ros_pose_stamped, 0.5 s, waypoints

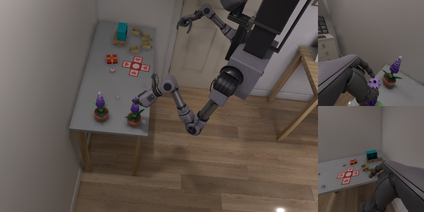R 551 -356 1003, -8 64 -77, 100 3 -8, 45, tips 15 5 124, 24 87 126, 5 44 74, -11 40 66, -27 37 59. L 447 397 1029, 63 -9 -77, -5 -100 8, 18, tips 15 -22 124, 22 -65 125, 5 -45 63, -12 -43 56, -28 -40 51. Base. Camera -53 1222 2296, 23 -55 -80, -84 -53 11
right_pose: {position: {x: 0.5511, y: -0.3565, z: 1.0030}, orientation: {x: -0.664, y: -0.665, z: -0.209, w: 0.270}}
right_gripper: {position: 0.0452}
right_thumb: {thumb_x: 0.0152, thumb_y: 0.0053, thumb_z: 0.1243}
right_index: {index_x: 0.0242, index_y: 0.0873, index_z: 0.1256}
right_middle: {middle_x: 0.0050, middle_y: 0.0437, middle_z: 0.0738}
right_ring: {ring_x: -0.0113, ring_y: 0.0402, ring_z: 0.0659}
right_little: {little_x: -0.0270, little_y: 0.0374, little_z: 0.0592}
left_pose: {position: {x: 0.4469, y: 0.3974, z: 1.0285}, orientation: {x: 0.940, y: -0.010, z: 0.338, w: 0.046}}
left_gripper: {position: 0.0179}
left_thumb: {thumb_x: 0.0146, thumb_y: -0.0220, thumb_z: 0.1242}
left_index: {index_x: 0.0221, index_y: -0.0652, index_z: 0.1254}
left_middle: {middle_x: 0.0050, middle_y: -0.0446, middle_z: 0.0626}
left_ring: {ring_x: -0.0118, ring_y: -0.0427, ring_z: 0.0558}
left_little: {little_x: -0.0276, little_y: -0.0396, little_z: 0.0507}
base: {forward: 0.0000, left: 0.0000, turn_left: 0.000}

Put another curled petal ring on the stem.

right_pose: {position: {x: 0.5509, y: -0.3565, z: 1.0026}, orientation: {x: -0.664, y: -0.665, z: -0.209, w: 0.270}}
right_gripper: {position: 0.0455}
right_thumb: {thumb_x: 0.0151, thumb_y: 0.0048, thumb_z: 0.1243}
right_index: {index_x: 0.0241, index_y: 0.0877, index_z: 0.1258}
right_middle: {middle_x: 0.0050, middle_y: 0.0441, middle_z: 0.0730}
right_ring: {ring_x: -0.0114, ring_y: 0.0403, ring_z: 0.0658}
right_little: {little_x: -0.0272, little_y: 0.0375, little_z: 0.0589}
left_pose: {position: {x: 0.4469, y: 0.3975, z: 0.9927}, orientation: {x: 0.940, y: -0.009, z: 0.339, w: 0.046}}
left_gripper: {position: 0.0028}
left_thumb: {thumb_x: 0.0165, thumb_y: -0.0343, thumb_z: 0.1221}
left_index: {index_x: 0.0211, index_y: -0.0551, index_z: 0.1226}
left_middle: {middle_x: 0.0050, middle_y: -0.0448, middle_z: 0.0633}
left_ring: {ring_x: -0.0116, ring_y: -0.0419, ring_z: 0.0565}
left_little: {little_x: -0.0271, little_y: -0.0386, little_z: 0.0519}
base: {forward: -0.0001, left: 0.0000, turn_left: 0.000}
